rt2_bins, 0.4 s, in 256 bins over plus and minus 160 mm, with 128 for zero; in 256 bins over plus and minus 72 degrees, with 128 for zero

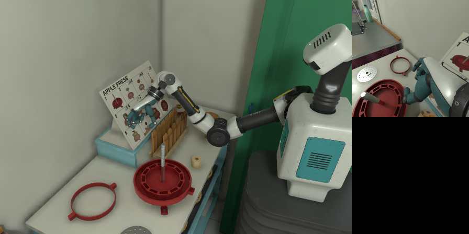R 616 -62 1096, -22 46 -86, 91 42 0, 34, tips 15 13 110, 15 81 111, 6 44 74, -10 40 66, -21 39 60. Base. Camera 260 745 1727, 22 -81 -55, -96 -28 3

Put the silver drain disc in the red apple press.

0 126 124 130 129 128 128 164 128 128 128 128 128 128 128 128 128 128 128 128 128 128 128 89 190 150
